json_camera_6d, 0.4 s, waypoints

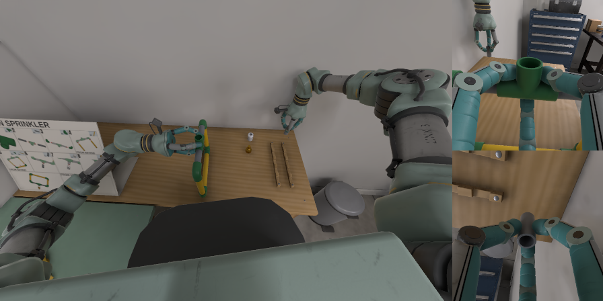R 306 -112 743, 0 60 80, 37 -74 56, 15, tips 0 -16 146, 13 7 146, -14 8 146. L -95 -28 523, 100 -2 6, 6 33 -94, 29, tips 0 23 146, 20 -8 146, -20 -12 146. Base. Head -7 53. Camera 603, 0 -60 -80
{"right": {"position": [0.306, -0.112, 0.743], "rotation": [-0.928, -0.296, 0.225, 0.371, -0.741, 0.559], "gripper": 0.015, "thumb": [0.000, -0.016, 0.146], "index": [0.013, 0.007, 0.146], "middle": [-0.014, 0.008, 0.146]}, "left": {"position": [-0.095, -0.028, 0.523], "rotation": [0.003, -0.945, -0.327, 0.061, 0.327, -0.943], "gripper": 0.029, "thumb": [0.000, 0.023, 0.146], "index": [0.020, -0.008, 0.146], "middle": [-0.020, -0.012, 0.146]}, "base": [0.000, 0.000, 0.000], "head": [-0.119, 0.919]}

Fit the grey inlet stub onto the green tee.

{"right": {"position": [0.306, -0.167, 0.577], "rotation": [-0.823, -0.453, 0.343, 0.568, -0.656, 0.498], "gripper": 0.000, "thumb": [0.000, 0.000, 0.138], "index": [-0.005, -0.003, 0.135], "middle": [0.005, -0.005, 0.134]}, "left": {"position": [-0.095, -0.026, 0.524], "rotation": [0.003, -0.946, -0.326, 0.062, 0.325, -0.944], "gripper": 0.014, "thumb": [0.000, -0.011, 0.125], "index": [-0.021, 0.012, 0.112], "middle": [0.020, 0.012, 0.112]}, "base": [0.000, 0.000, 0.000], "head": [-0.121, 0.919]}
